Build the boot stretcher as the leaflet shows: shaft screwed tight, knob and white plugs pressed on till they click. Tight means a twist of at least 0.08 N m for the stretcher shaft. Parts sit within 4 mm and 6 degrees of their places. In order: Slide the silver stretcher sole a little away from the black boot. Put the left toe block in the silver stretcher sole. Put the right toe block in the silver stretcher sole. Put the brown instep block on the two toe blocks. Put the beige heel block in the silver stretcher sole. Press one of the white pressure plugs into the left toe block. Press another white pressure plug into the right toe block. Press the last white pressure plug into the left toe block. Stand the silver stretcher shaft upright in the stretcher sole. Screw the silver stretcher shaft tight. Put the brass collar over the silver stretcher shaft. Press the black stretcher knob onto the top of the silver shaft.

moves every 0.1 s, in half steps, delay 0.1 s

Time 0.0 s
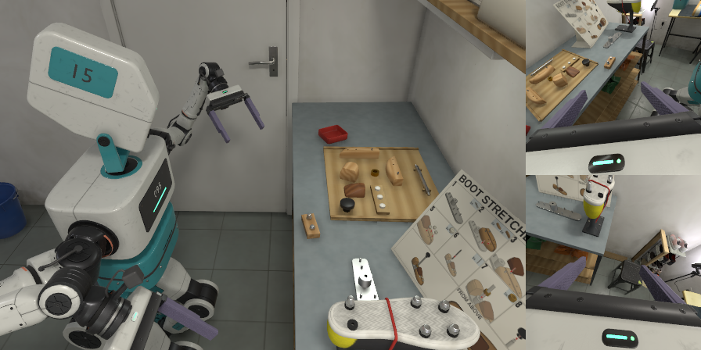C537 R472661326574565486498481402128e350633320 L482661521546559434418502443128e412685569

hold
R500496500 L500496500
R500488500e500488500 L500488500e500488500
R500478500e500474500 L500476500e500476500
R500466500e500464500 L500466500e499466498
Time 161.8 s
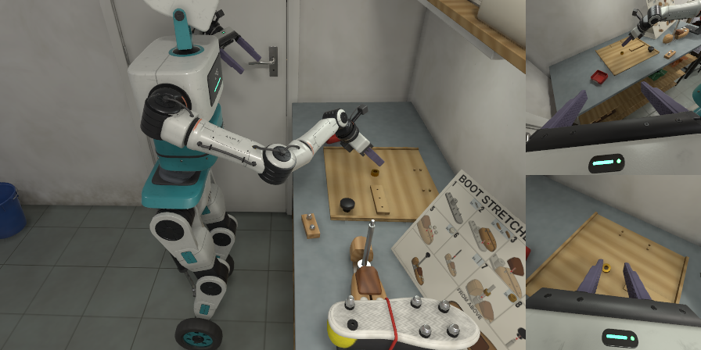C537 R596688517565572524534501406048e505636441 L487632605571559463453502412128e403657618

R501512521
hold
R500500500
R500500500500500500503
R502502499
R506514500
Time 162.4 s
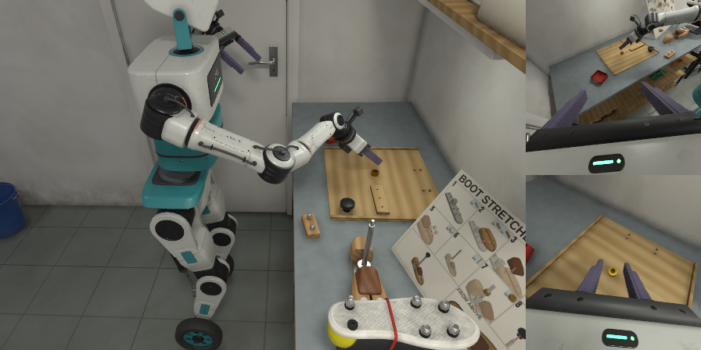C537 R596690521567570525536500407048e505639445 L487632605571559463453502412128e403657618

R512528498
R515540499500500500494
R515544501
R511540502
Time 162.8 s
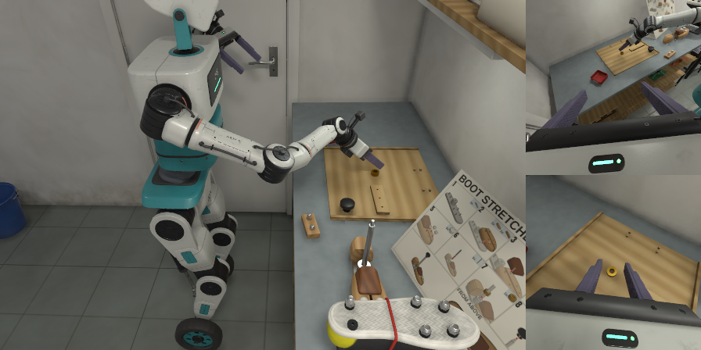C537 R599696521567570525536500407051e505640448 L487632605571559463453502412128e403657618

R506536500499500498504
R504532501
R504528501
R503516501
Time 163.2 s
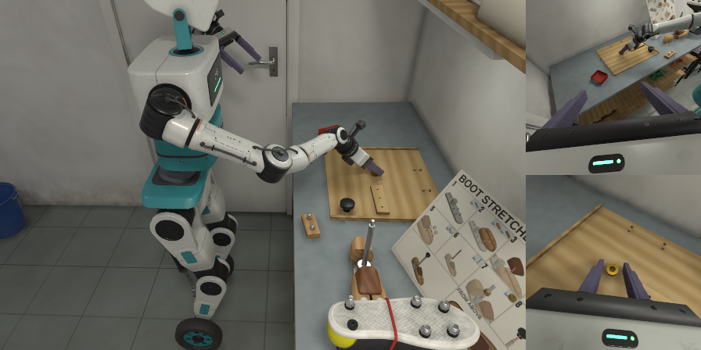C537 R600704522567570525536500407045e503643452 L487632605571559463453502412128e403657618

hold
R500500500
R500500500500500500460
R500500500500500500460
R500500500500500500460
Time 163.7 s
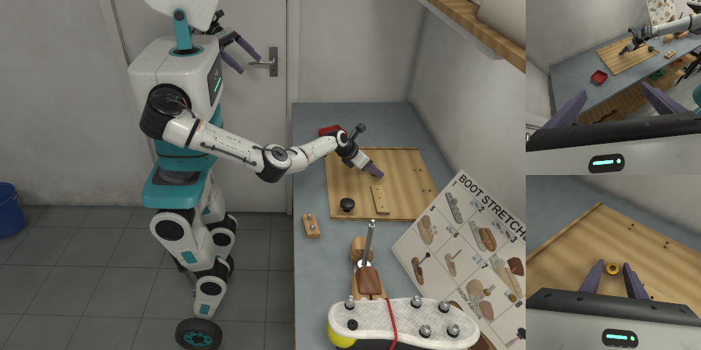C537 R601706522567570525536500407045e503644453 L487632605571559463453502412128e403657618

hold
R500500500500500500467
hold
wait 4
R501482497
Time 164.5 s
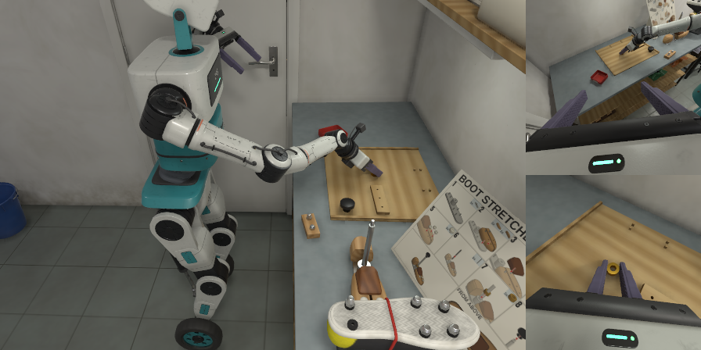C537 R601706522567569525536500407027e503644453 L487632605571559463453502412128e403657618

R504464492
R511452471500504500500e510474469
R521450446500506500500
R529448426500508500500
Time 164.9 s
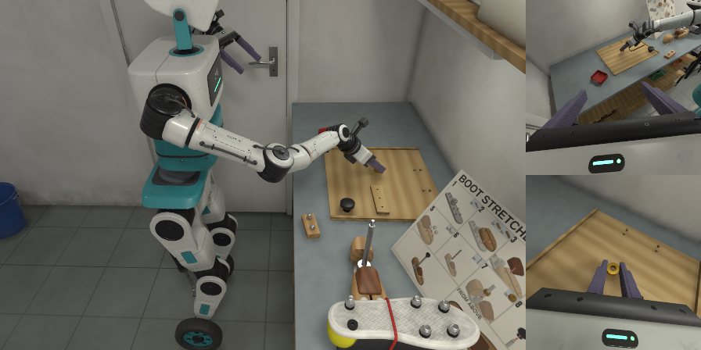C537 R602698517568569524534499406027e504641449 L487632605571559463453502412128e403657618

R532446416501510502500
R533446414500510500500
R531446415500510500500
R529446413500510500500
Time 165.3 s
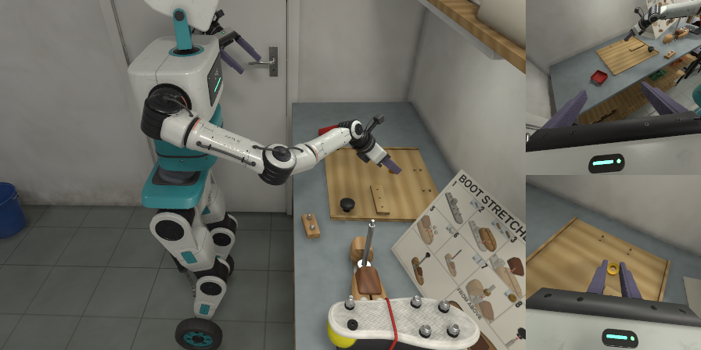C537 R609687499569569520527500404027e505635439 L487632605571559463453502412128e403657618

R523446411500512500500
R514448408500512500500
R501452406500510500500
R488454407500510500500
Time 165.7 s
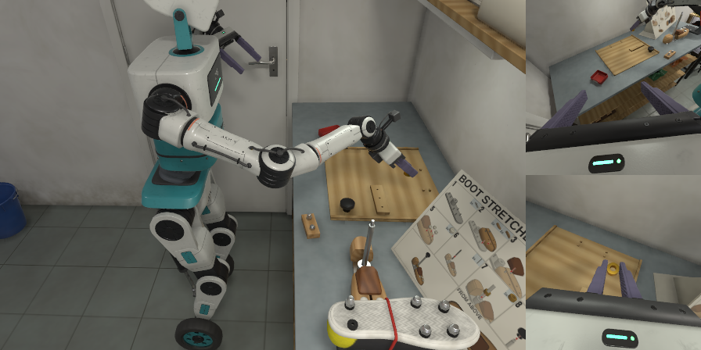C537 R613675480571569514519500402027e505629429 L487632605571559463453502412128e403657618

R477458406500512500500
R465462408500512500500
R455466410500510500500e459480427
R446470415500508500500
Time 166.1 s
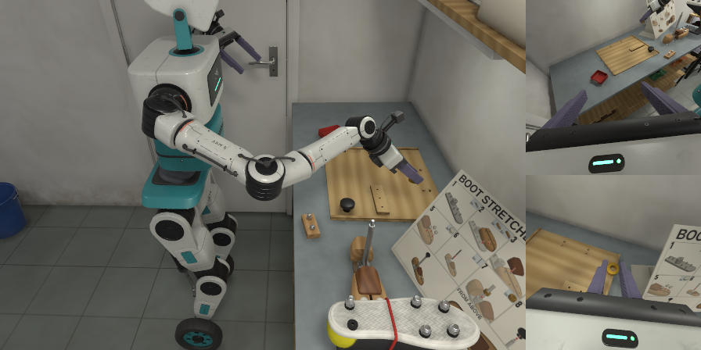C537 R607666460572569508511500401027e498626414 L487632605571559463453502412128e403657618

R441474417501508502500
R434478422499510503500
R430480423499510503500
R427482426500508500500
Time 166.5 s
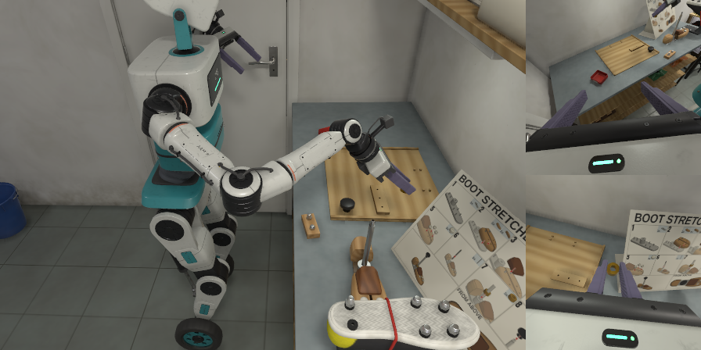C537 R594660442572569503504500400027e486623399 L487632605571559463453502412128e403657618

R425484427500508500500
R425484427501508502500
R428484428501508502500
R431486431501508502500
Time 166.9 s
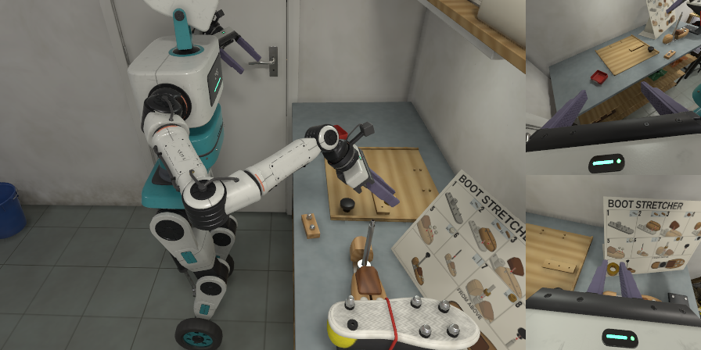C537 R578656425572569498498500400027e469620386 L487632605571559463453502412128e403657618

R435488438501506502500
R451490452500504500500
R467498467500504500500
R483508483
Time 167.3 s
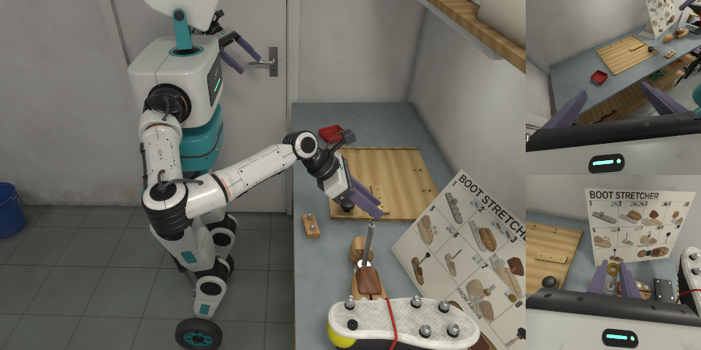C537 R565654413572569496494500400027e453615380 L487632605571559463453502412128e403657618

R493514492
R497512497
hold
R500500500
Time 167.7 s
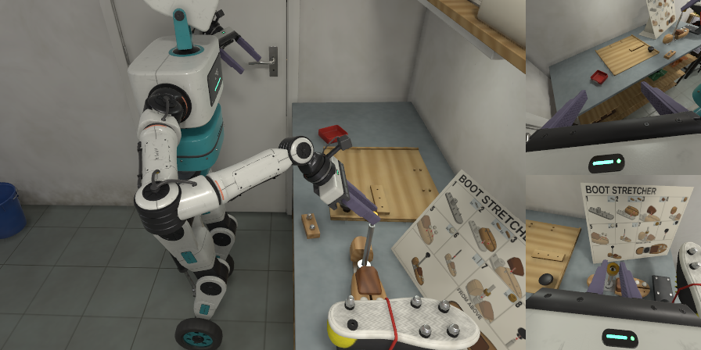C537 R564656412572569495493500400027e450614379 L487632605571559463453502412128e403657618

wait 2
R504502501
R508504499
R508506499
R504508499
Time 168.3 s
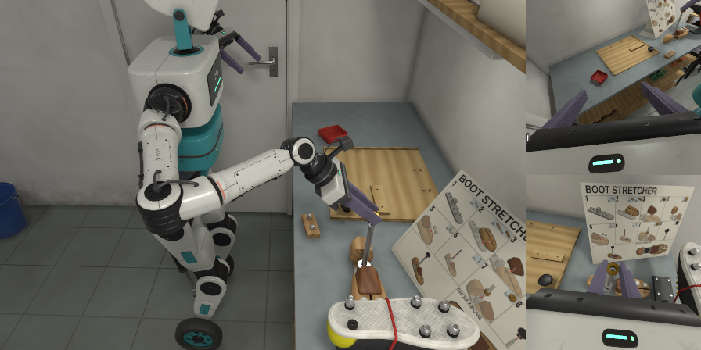C537 R565657411572569495493500400027e450614379 L487632605571559463453502412128e403657618

R502510499
R500510500
R500510500
R500510500
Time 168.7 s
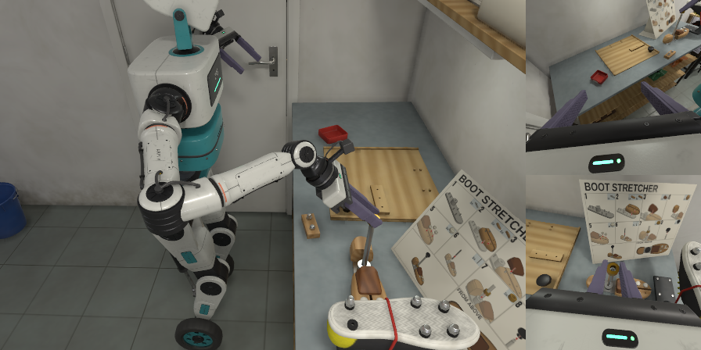C537 R565659411572569495493500400027e451615379 L487632605571559463453502412128e403657618

R500510500
R501510502
R500510500
R500510500
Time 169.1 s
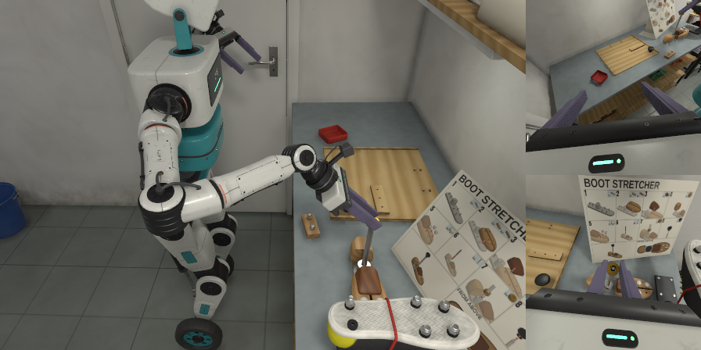C537 R565661412572569495493500400027e451616379 L487632605571559463453502412128e403657618

R498510501
R498514501
R500516500
R500500500500500500500
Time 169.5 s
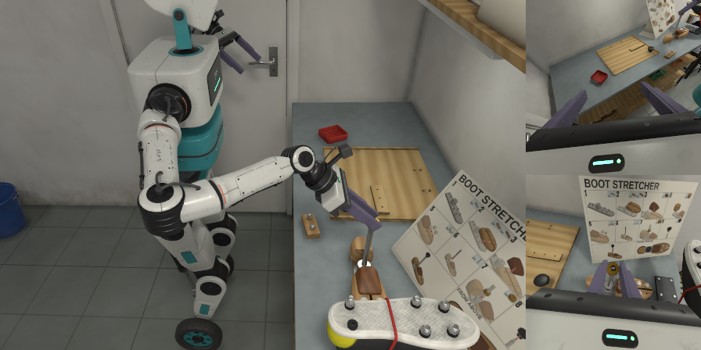C537 R566661412573568495493500400027e451616379 L487632605571559463453502412128e403657618

R500500500501500502500
hold
hold
hold
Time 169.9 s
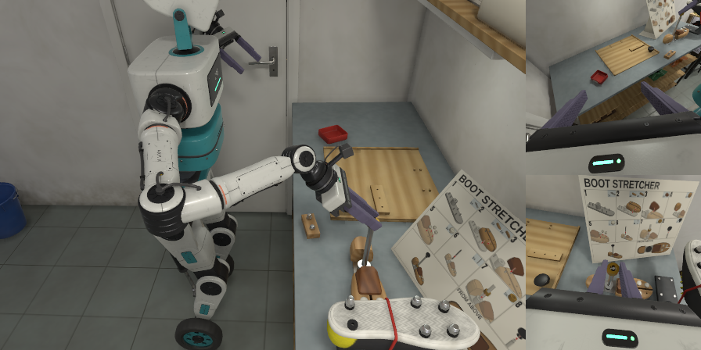C537 R566661412572569495493500400027e451616379 L487632605571559463453502412128e403657618

hold
R497502499499500503500
R497500499
R497500499
R499502498
R499506498
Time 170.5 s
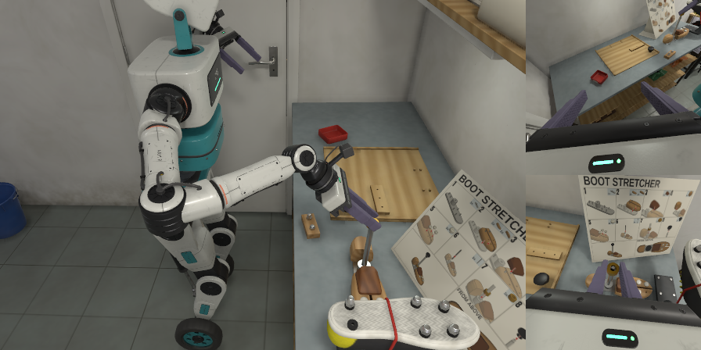C537 R565662411571570495493499400027e451616379 L487632605571559463453502412128e403657618

R499510498
R500510500
R500506500
hold
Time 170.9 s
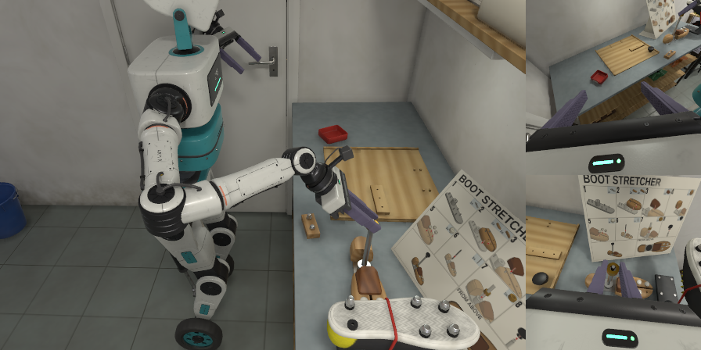C537 R565663411572570495493499400027e451616379 L487632605571559463453502412128e403657618

hold
R498516501
R498536501
R499552498
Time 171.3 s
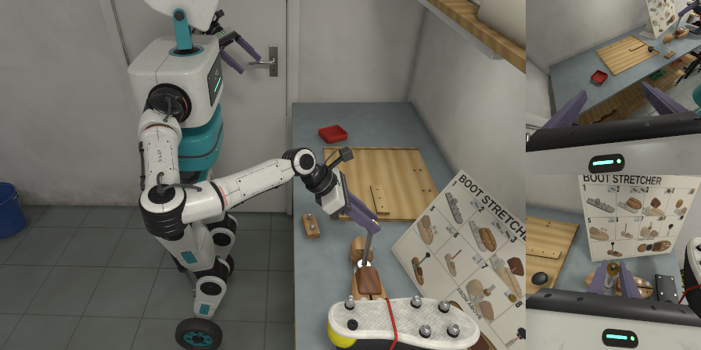C537 R565665411571570495493499400027e451617379 L487632605571559463453502412128e403657618

R499560498
R500562500
R500562500
R498562501
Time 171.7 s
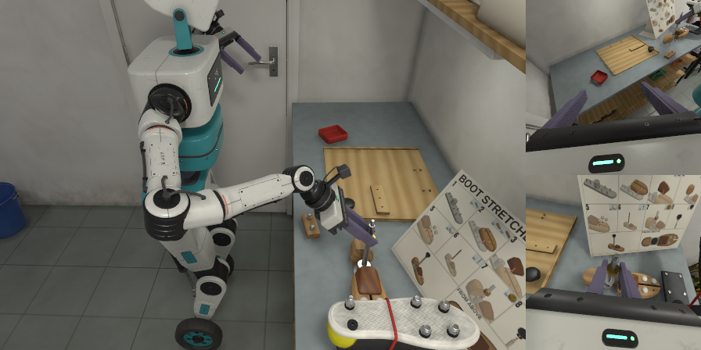C537 R565677411572570495493499400027e451620380 L487632605571559463453502412128e403657618

R498564501
R499562498
R499556498
R498542501
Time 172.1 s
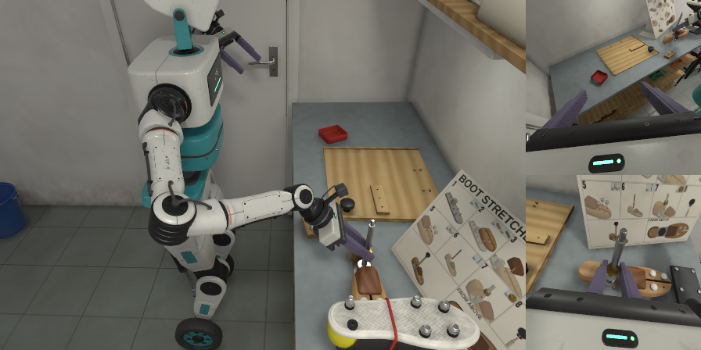C537 R565691411572570495493499400027e452625381 L487632605571559463453502412128e403657618

R498528501
R499520498
R499514498
R498508501
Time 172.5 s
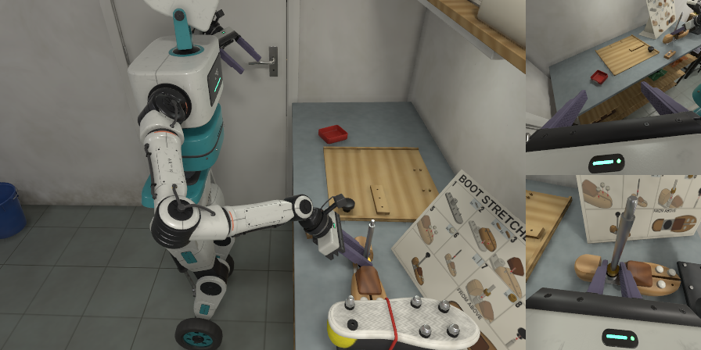C537 R565698411572570495493499400027e453628382 L487632605571559463453502412128e403657618

hold
hold
R500502500501500502514
R500502500501500502510
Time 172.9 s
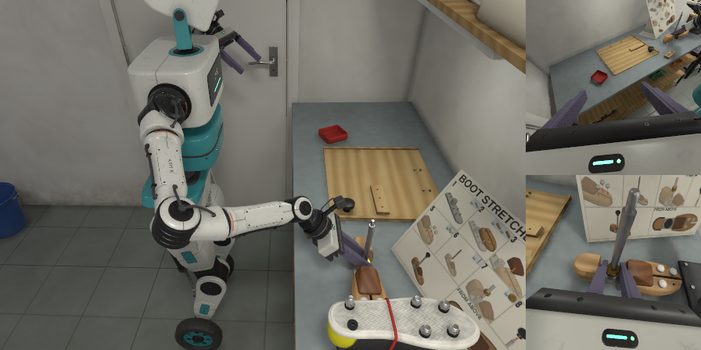C537 R565699411572569495493499400027e453628382 L487632605571559463453502412128e403657618

hold
hold
hold
hold
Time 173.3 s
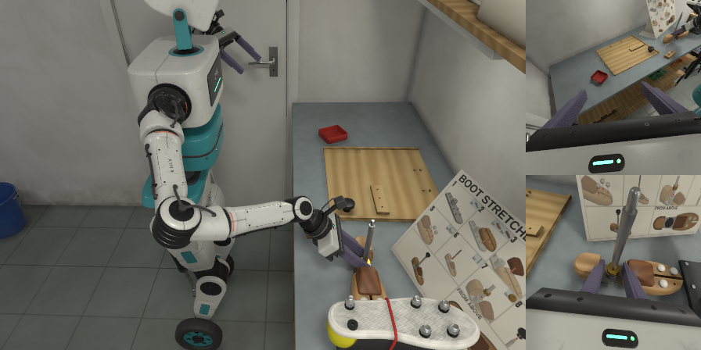C537 R565699411571570495493500400041e454628382 L487632605571559463453502412128e403657618

hold
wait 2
R487486500
R471470502
R455456505
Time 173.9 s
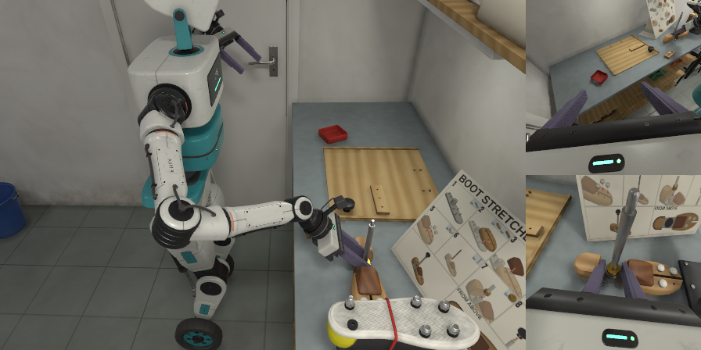C537 R564698411571570495493500400037e453627382 L487632605571559463453502412128e403657618

R452450513501498502505
R469458543499490504500e489474493
R491472575498482507512e520496503
R510488598498474511500e547518513
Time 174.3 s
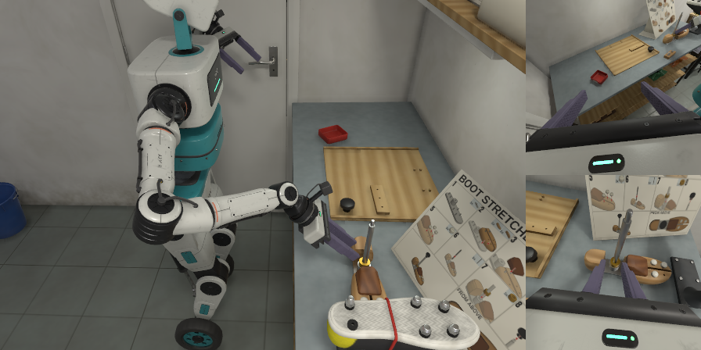C537 R555688415570571497496499400037e447621379 L487632605571559463453502412128e403657618

R520496610498470513519e564524520
R523500613498468511500
R525500612498468511508
R523502611498468513500
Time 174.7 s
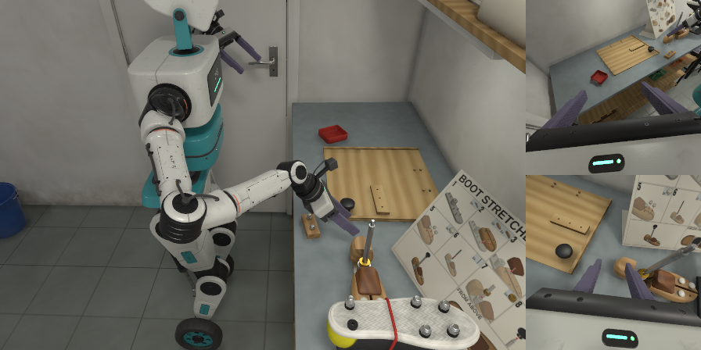C537 R559687438564577510517498402056e459625383 L487632605571559463453502412128e403657618

R521502607500468513500
R519506601499474509500
R514508593500482506500
R507512574499490504500e544510535
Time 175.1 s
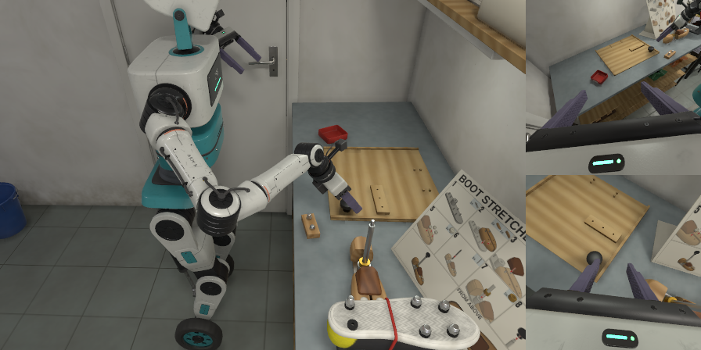C537 R563688462553582522539499408064e475630393 L487632605571559463453502412128e403657618

R503512550501494502505
R500508523500498500500
R498504507
hold
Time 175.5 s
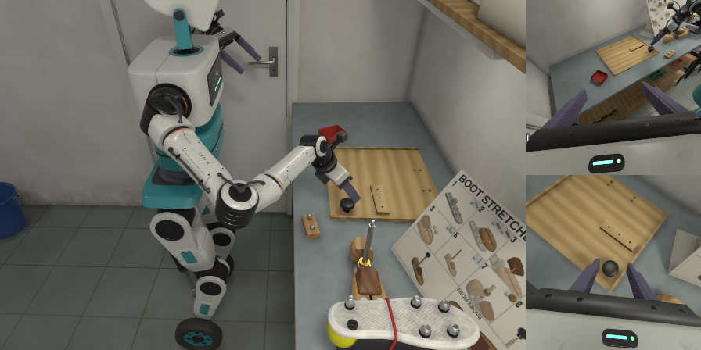C537 R564690473550583524544500410064e483632399 L487632605571559463453502412128e403657618

R500500500500500500505
R500500500500500500497
hold
hold
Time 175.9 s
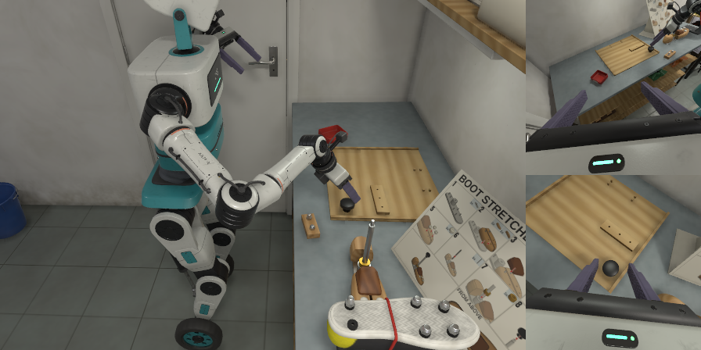C537 R564690473550583524544500410069e483632399 L487632605571559463453502412128e403657618

R503512503
R506524504
R505534507
R507536508
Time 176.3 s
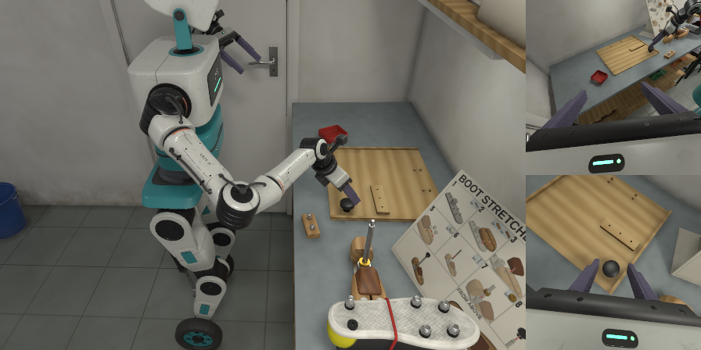C537 R565693474550583524544500410066e483633400 L487632605571559463453502412128e403657618

R506536506
R505532502
R503528501
R503524501
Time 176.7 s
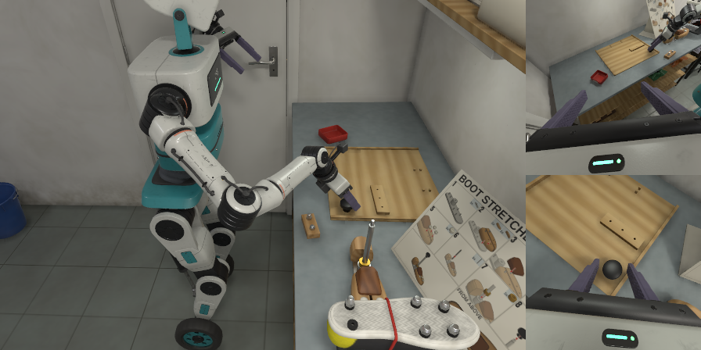C537 R566701475550583524544500410066e483637402 L487632605571559463453502412128e403657618

R501514502
hold
hold
R500500500500500500460
R500500500500500500460
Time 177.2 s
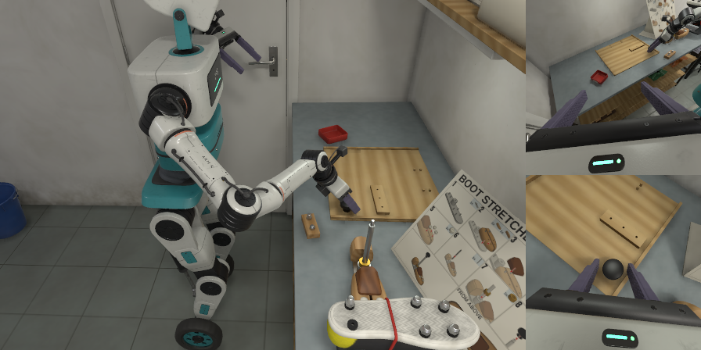C537 R566703475550583524544500410066e483638403 L487632605571559463453502412128e403657618

R500500500500500500460
hold
R500500500500500500460
R500500500500500500490
R500500500500500500490
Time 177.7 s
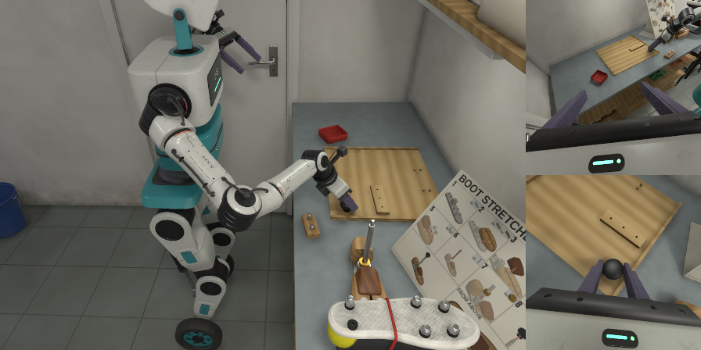C537 R566703475550583524544500410046e483638403 L487632605571559463453502412128e403657618

R500500500500500500490
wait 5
R501482497
R500462494
R499446473
R500438451
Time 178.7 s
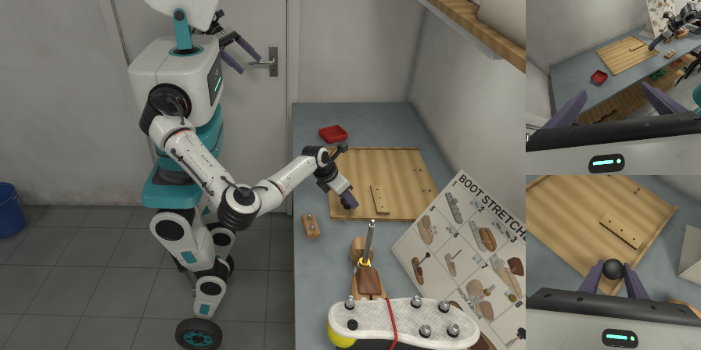C537 R566698474550583524544500410046e483637402 L487632605571559463453502412128e403657618

R500432434
R499428426
R498426422
R500426422
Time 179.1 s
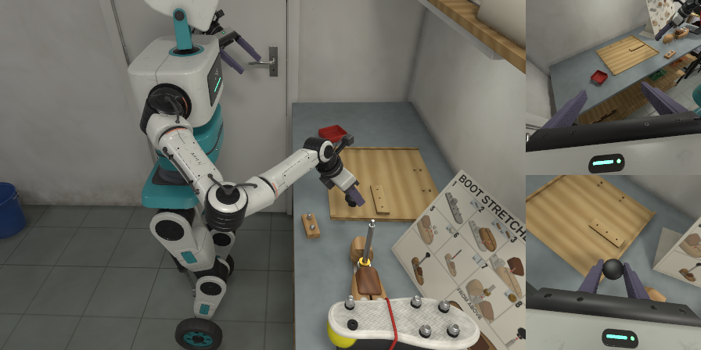C537 R566683459550583524544500410046e477629394 L487632605571559463453502412128e403657618

R500426423e468458471
R500428423e470458475
R500426423
R498426422
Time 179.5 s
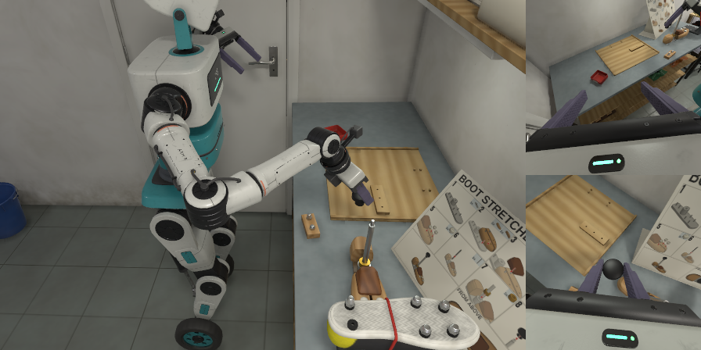C537 R566667443550583524544500410046e470620387 L487632605571559463453502412128e403657618

R500430422
R499434420
R498448418
R499466420
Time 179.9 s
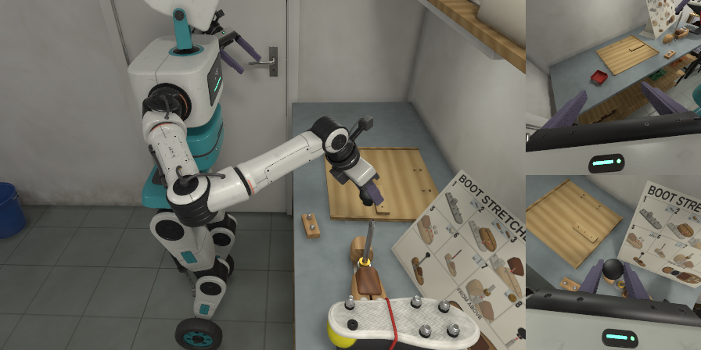C537 R566652425550583525544500410046e464614383 L487632605571559463453502412128e403657618

R501490436
R502508457
R500520477
R500520489
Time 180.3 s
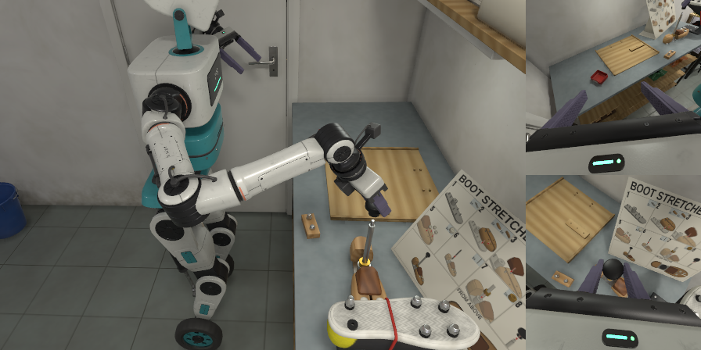C537 R566651413550583525544500410046e461613382 L487632605571559463453502412128e403657618

R501512496
hold
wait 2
R498502501
R498506501
